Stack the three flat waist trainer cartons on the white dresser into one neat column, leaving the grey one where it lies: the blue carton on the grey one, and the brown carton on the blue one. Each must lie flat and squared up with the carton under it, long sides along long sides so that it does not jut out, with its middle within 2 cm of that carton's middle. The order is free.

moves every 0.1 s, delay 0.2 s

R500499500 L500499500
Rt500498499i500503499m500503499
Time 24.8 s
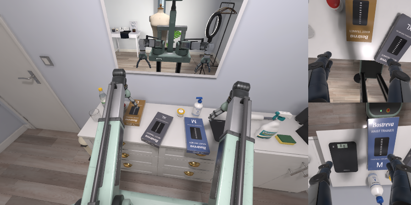C541 R609644371500600500401500514126t500425646i512574647m488574647e597588350 L451639400500600500599500486126t500575645i512426647m488426647e452584376

Rt500490494i500510495m500510495
Rt500481487i500520488m500520488
Rt500476482i500524484m500524484
Rt500481485i500520486m500520486
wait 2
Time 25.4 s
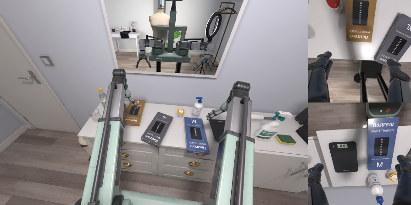C541 R609644371500600500401500514126t500402630i512597633m488597633e597588350 L451638400500600500599500486126t500575645i512426647m488426647e452584376

hold
R499500500i500501499m500501499
R494503501
R486509502
R473518505
R462527507
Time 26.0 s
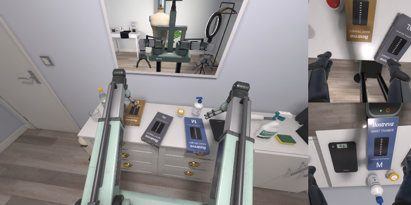C541 R607645372500600500401500514126t500398626i512601629m488601629e596589350 L451638400500600500599500486126t500575645i512426647m488426647e452584376

R454534509
R451539509
R452543509
R456547508
R465547506
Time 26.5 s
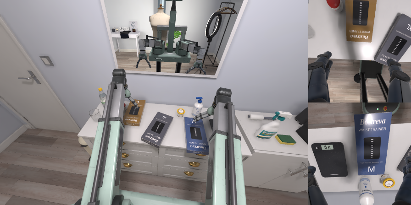C541 R589659375500600500401500514126t500398626i512601629m488601629e580601352 L451638400500600500599500486126t500575645i512426647m488426647e452584376

R475544504501500500500
R485535503
R493525501
R497514500
hold
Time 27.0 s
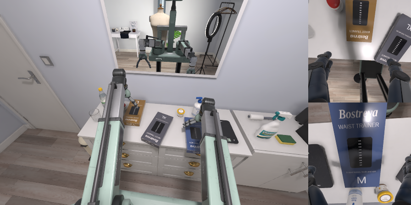C541 R579677378500600500401500514126t500398626i512601629m488601629e572616353 L451638400500600500599500486126t500575645i512426647m488426647e452584376

hold
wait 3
R501498500
hold
hold
R500498500
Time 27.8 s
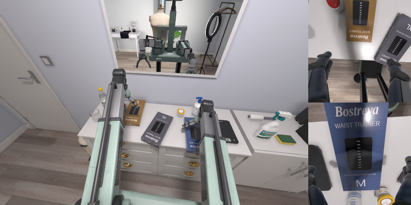C541 R579678378500600500401500514126t500398626i512601629m488601629e572617353 L451638400500600500599500486126t500575645i512426647m488426647e452584376

hold
hold
hold
R500509500t500505504i500494503m500494503
R501519500
R501527500499500500500t500505504i500494503m500494503
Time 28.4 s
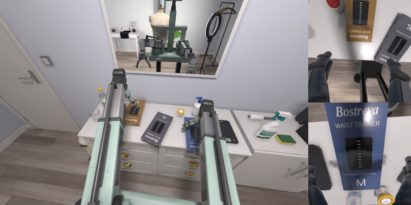C541 R579679378500600500401500514126t500398626i512600630m488600630e572617353 L451638400500600500599500486126t500575645i512426647m488426647e452584376

R501529500t500505504i500495503m500495503
R500525500t500505504i500494504m500494504
R500519499t500504504
R500511499t500504504i500495504m500495504
R500506499t500504504i500495504m500495504
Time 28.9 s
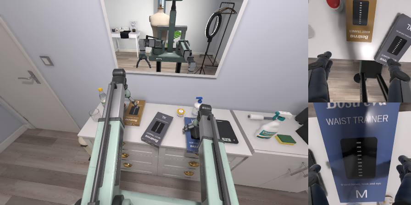C541 R579690378500600499401500514126t500406633i512590636m488590636e572626354 L451638400500600500599500486126t500575645i512426647m488426647e452584376

R500502500t500506504i500495503m500495503
Rt500507505i500494504m500494504
Rt500507505i500495504m500495504
Ri500501500m500501500
Rt500506504
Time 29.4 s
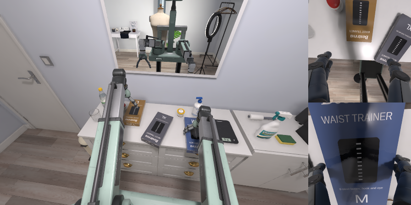C541 R579691378500600499401500514126t500414639i512584641m488584641e572628354 L451638400500600500599500486126t500575645i512426647m488426647e452584376

Rt500505502i500493503m500493503
Rt500514505i500485506m500485506 Lt500502499i500498499m500498499
Rt500523508i500477509m500477509 Lt500509495i500491496m500491496
Rt500527508i500477508m500477508 Lt500518488i500481489m500481489
Lt500524483i500476485m500476485
Rt500526508 Lt500520484i500479485m500479485
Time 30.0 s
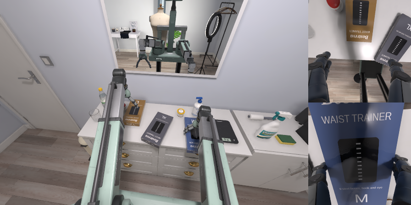C541 R579691378500600500401500514126t500419641i512581643m488581643e572627354 L451638400500600500599500486126t500583641i512418643m488418643e452584376

Rt500525508 Li500487490m500487490
Lt500504495
hold
hold
R501496500
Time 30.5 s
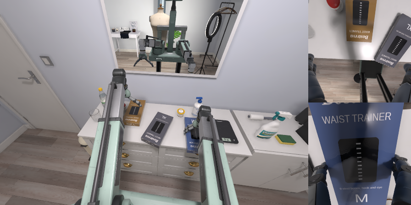C541 R579691378500600499401500514126t500419642i512581643m488581642e572627354 L451638400500600500599500486126t500601626i512398629m488398629e452584376

R500490500
R498478500
R493468501
R480462503
R466462506
R452470509500503500500
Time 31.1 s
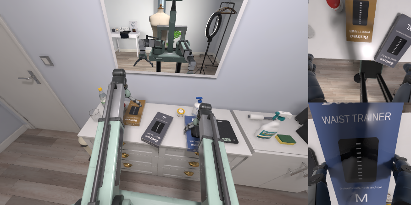C541 R577683378500600499401500514126t500419642i512580643m488580643e570620354 L450638400500600500599500486126t500601626i512398629m488398629e452584376

R443480511500506500500
R438489512500509500500
R436494512500510500500
R436497512501511500500
R436498512501511500500
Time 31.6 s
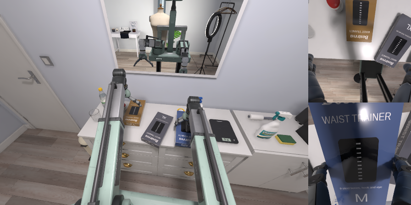C541 R553675383501600499403501523126t500419642i512580643m488580643e551614358 L451638400500600500599500486126t500601626i512398629m488398629e452584376

R436498512501511501500
R436499512500511501500
R438499512500510501500
R440500512500510501500
R447501510500508501500
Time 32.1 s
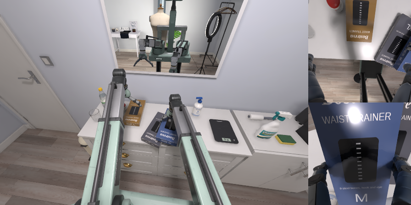C541 R526675389501600499408501538126t500419642i512580643m488580643e529614364 L451639400500600500599500486126t500601626i512398629m488398629e452584376

R456502508500506501500
R469504505500504500500
R480504503
R490503501
R496500501501500501500
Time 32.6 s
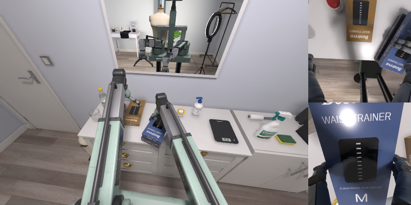C541 R509677393501600499411501547126t500419642i512580643m488580643e514616368 L451639400500600500599500486126t500601626i512398629m488398629e452584376

hold
hold
R501498499
hold
hold
hold
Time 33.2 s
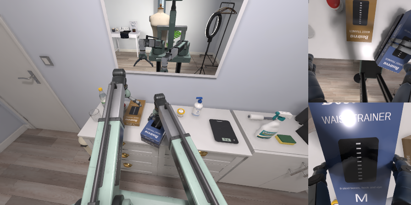C541 R508678393500600500411500547126t500419642i512580643m488580643e514616368 L451639400500600500599500486126t500601626i512398629m488398629e452584376

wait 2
R500502499
R500505498
R500507498
R500506499
R500505500
R500503500
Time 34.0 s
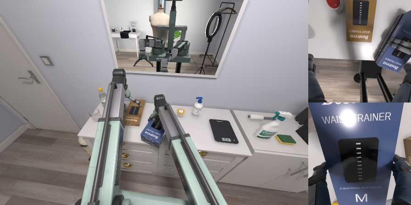C541 R508680392500600500411500547126t500419642i512580643m488580643e514618368 L451639400500600500599500486126t500601626i512398629m488398629e452584376

hold
R500500499
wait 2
Rt500513505i500490504m500490504 Lt500495505i500511507m500511507
Rt500501500i500500501m500500501
Rt500498499i500502499m500502499 Li500506503m500506503
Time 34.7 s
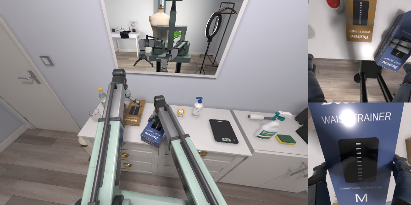C541 R508681392500600500411500547126t500419642i512581643m488581643e513619368 L451639400500600500599500486126t500601626i512399630m488399630e452584376

R500499500t500496497i500504497m500504497 L501500500t500495504i500504502m500504502
R500498500t500489492i500509492m500509492 L501503505501500500500t500499501i500499500m500499500
R500496500t500486490i500514490m500514490 L501508513502500500500t500494504i500505503m500505503
R501489500t500490492i500509493m500509493 L502516525504500499500t500497503i500502501m500502501
R502480500t500496497i500504497m500504497 L503524536505500499500t500494504i500505503m500505503
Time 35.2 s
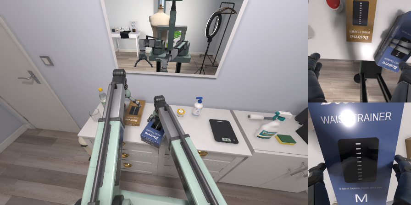C541 R508681392500600500411500547126t500408634i512590636m488590636e513619368 L451640401500600501599500486126t500595632i512407635m488407635e452585377

R509466499t500501500 L504531544507500499500t500500501i500499500m500499500
R518455498t500501501 L505535548507500499500i500499499m500499499
R535454496 L505539548508500499500
R549460494499500500500 L504542546508500499500
R560469492 L503546542508500499500
